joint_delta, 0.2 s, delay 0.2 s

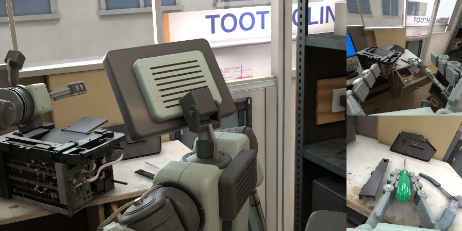R joints -12 9 49 108 -127 27 -36, 475 -630 756, 89 -45 -9, -46 -89 0, 20. L joints 65 47 -4 132 -70 68 28, 368 68 1216, 28 -95 -13, -92 -30 26, 116. Torso joints 278. Camera -230 761 1399, 42 -87 -26, -91 -42 -6

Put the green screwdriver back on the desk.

R500499501502493505501480
